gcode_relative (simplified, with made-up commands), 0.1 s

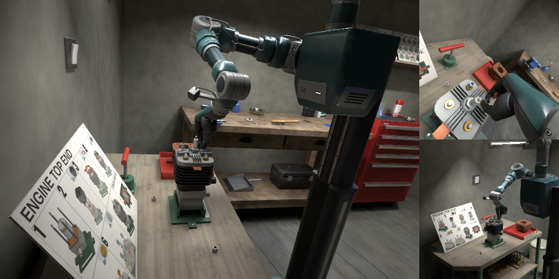R 405 -46 1021, -1 0 -100, 26 -96 0, 2, tips 14 34 123, 16 57 124, 7 45 63, -11 43 56, -22 41 51. Base. Camera 574 645 1265, -26 -92 -30, -97 23 12

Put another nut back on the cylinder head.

G91 G1 X0.1 Y-0.4 Z0.0 A-0.1 B0.1 C-0.7 S0.0
